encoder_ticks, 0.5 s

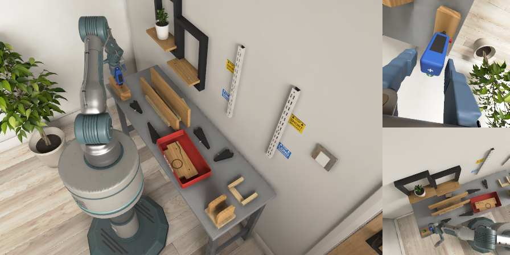R joints -41 51 93 45 18 -74, 511 494 208, 13 41 -90, -96 27 -1, 61. Torso joints 266. Base. Camera -306 -725 1373, 51 38 -77, 61 -79 2
1579,2630,3108,2561,2258,1206,61,266,0,0,2048

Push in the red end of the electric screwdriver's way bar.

1524,2556,3110,2256,2326,1274,34,266,0,0,2048
